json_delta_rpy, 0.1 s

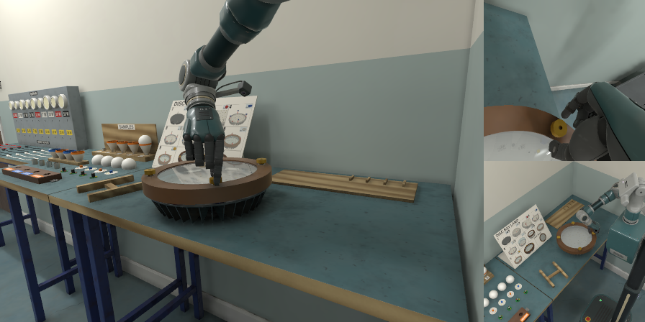R 354 -240 108, 0 0 -100, -74 -67 0, 22, tips 15 21 124, 15 73 125, 6 43 74, -10 40 66, -22 39 60. Base. Camera -85 -577 249, 83 52 -21, 52 -85 -5

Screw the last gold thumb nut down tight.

{"arm": {"position": {"x": 0.1, "y": 0.0, "z": -0.7}}}
